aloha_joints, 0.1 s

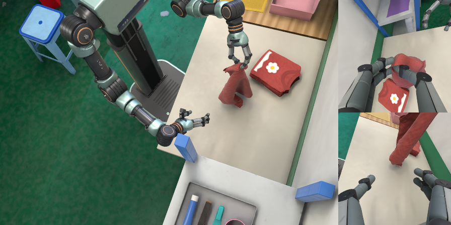R joints 15 11 74 61 -88 -29, 515 -138 230, 7 77 -63, 89 23 39, 85, tips 0 -52 146, 12 50 147, -12 50 147. L joints 12 -3 115 24 -90 21, 564 118 395, 54 -46 -71, -84 -34 -42, 0, tips 0 5 142, 12 -8 145, -12 -6 144. Torso joints 938. Base. Camera 873 -413 1695, -31 13 -94, 76 63 -16
[0.202, -0.054, 2.004, 0.428, -1.566, 0.362, 0.00, 0.000, 0.005, 0.142, 0.012, -0.008, 0.145, -0.012, -0.006, 0.144, 0.261, 0.188, 1.296, 1.073, -1.529, -0.498, 0.67, 0.000, -0.052, 0.146, 0.012, 0.050, 0.147, -0.012, 0.050, 0.147, 0.938, 0.000, 0.000, 0.000]

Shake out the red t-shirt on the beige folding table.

[0.240, -0.079, 1.972, 0.448, -1.574, 0.419, 0.00, 0.000, -0.011, 0.133, 0.012, 0.008, 0.138, -0.012, 0.007, 0.138, 0.251, 0.188, 1.256, 1.170, -1.464, -0.428, 0.65, 0.000, -0.050, 0.145, 0.012, 0.048, 0.147, -0.012, 0.048, 0.147, 0.938, 0.000, 0.000, 0.000]
